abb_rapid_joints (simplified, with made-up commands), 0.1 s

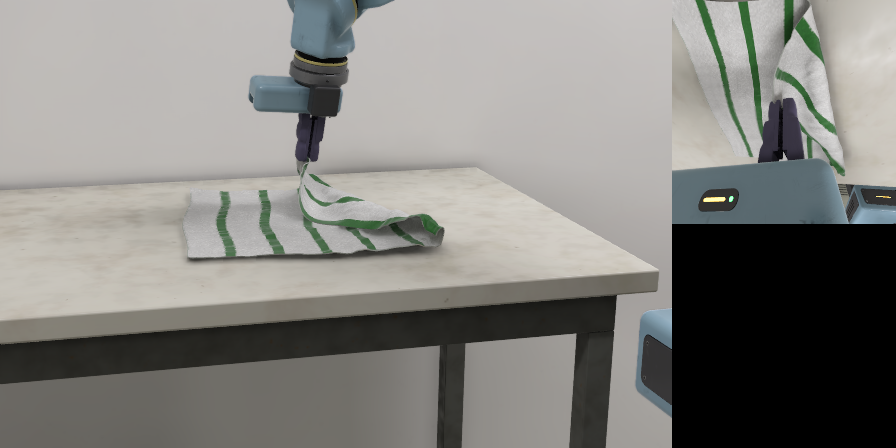R joints -20 61 35 59 -58 67 -145, 647 399 926, 20 9 -98, 4 -100 -8, 2. Torso joints 526. Camera -650 718 1188, 93 -25 -26, -26 -97 1
MoveAbsJ [-20.1,61.3,35.0,59.2,-58.2,67.3,-145.2], v10, fine, tool0;
g_MoveTo 1.7;
Set_torso [525.7];

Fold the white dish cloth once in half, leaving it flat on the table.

MoveAbsJ [-11.7,59.3,39.1,66.2,-54.3,63.3,-149.0], v400, fine, tool0;
g_MoveTo 0.0;
